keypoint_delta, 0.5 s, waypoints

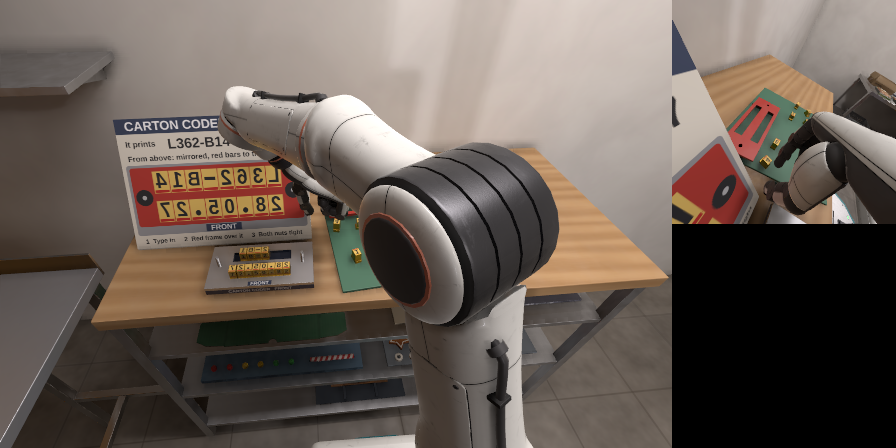R -27 494 574, -6 99 14, 99 5 13, 17, tips 29 33 177, 30 80 178, 9 62 105, -14 57 94, -31 56 87. Base. Camera 593, 0 68 73, 100 0 0

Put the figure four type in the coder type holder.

R531531512518499519509498499t500500500i500500500m500499500r500500500l500500500 B500500500
